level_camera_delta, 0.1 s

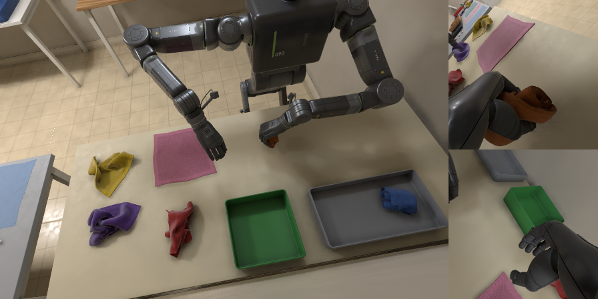R -104 747 430, 0 100 0, 64 0 -77, 41, tips 15 19 125, 21 75 126, 4 75 125, -13 76 121, -28 77 109. L 110 859 538, 0 100 0, 100 0 -3, 15, tips 15 -22 125, 22 -52 126, 3 -51 126, -13 -49 123, -27 -50 109. Base. Camera 910, -9 87 49, 99 10 0

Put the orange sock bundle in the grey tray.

R500500500500500500501t500500500i500500500m500500500r500500500l500500500 L507464495500495500485t500488498i499505498m500503499r501501499l500500500 B500500500
